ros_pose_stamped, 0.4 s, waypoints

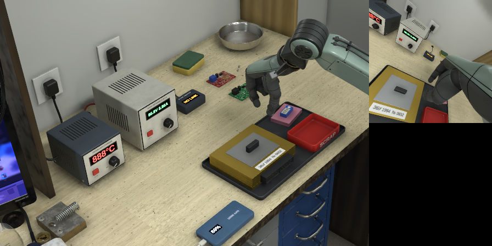R 457 292 137, 1 -1 -100, 99 13 0, 15, tips 20 31 149, 21 79 150, 8 52 89, -13 48 80. Camera -588 1013 1027, 73 -35 -59, -48 -88 -7
pose: {position: {x: 0.4570, y: 0.2923, z: 0.1365}, orientation: {x: 0.658, y: 0.753, z: -0.001, w: 0.004}}
gripper: {position: 0.0155}
thumb: {thumb_x: 0.0197, thumb_y: 0.0310, thumb_z: 0.1487}
index: {index_x: 0.0205, index_y: 0.0788, index_z: 0.1501}
middle: {middle_x: 0.0078, middle_y: 0.0524, middle_z: 0.0894}
ring: {ring_x: -0.0133, ring_y: 0.0482, ring_z: 0.0800}

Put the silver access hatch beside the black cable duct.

pose: {position: {x: 0.4274, y: 0.3464, z: 0.1137}, orientation: {x: 0.648, y: 0.762, z: 0.000, w: 0.003}}
gripper: {position: 0.0000}
thumb: {thumb_x: 0.0208, thumb_y: 0.0526, thumb_z: 0.1429}
index: {index_x: 0.0236, index_y: 0.0570, index_z: 0.1432}
middle: {middle_x: 0.0079, middle_y: 0.0524, middle_z: 0.0869}
ring: {ring_x: -0.0132, ring_y: 0.0483, ring_z: 0.0771}
